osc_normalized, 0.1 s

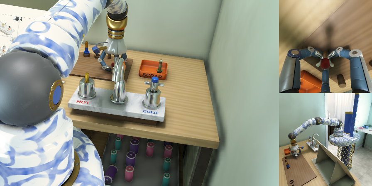R 692 -30 857, 0 0 -100, 94 34 1, 19, tips 0 -19 132, 15 9 132, -13 8 131. Base. Camera -282 -191 1372, 85 4 -52, 11 -99 10

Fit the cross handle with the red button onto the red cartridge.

[0.000, 0.000, 0.043, 0.000, 0.000, 0.000, 0.95, 0.000, 0.000, 0.000, 0.000, 0.000, 0.000, 0.000, 0.000, 0.000, 0.000, 0.000, 0.000]
